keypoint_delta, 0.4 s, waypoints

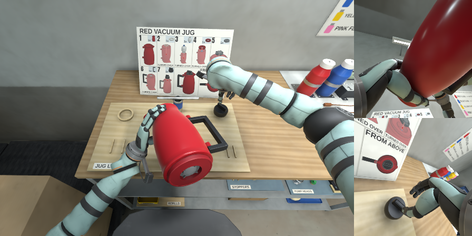R 195 463 459, 0 100 0, 79 0 62, 36, tips 12 15 104, 17 64 105, 3 64 105. L -26 369 272, 85 -12 51, 22 97 -14, 81, tips 12 4 104, 18 -91 101, 4 -88 105. Base. Head 0 48. Camera 1419, 0 79 61, 100 0 0

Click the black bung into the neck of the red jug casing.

R500500500504500502496500497t500499500m500499500 L500497501484483524513509476t505451493i499531503m499528498 B500500500
